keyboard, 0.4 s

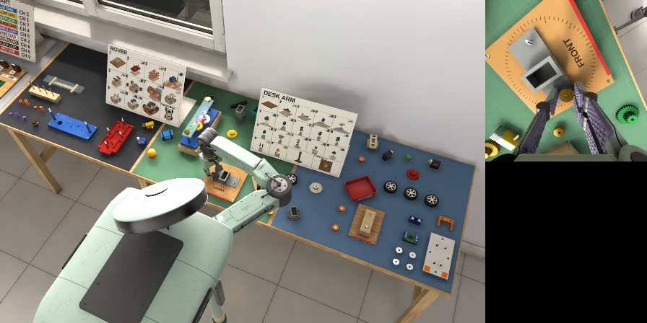R -182 1633 1086, 0 100 0, -84 0 -54, 28. Base. Camera 1669, -3 82 57, 100 3 0

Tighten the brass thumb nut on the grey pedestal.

> x14
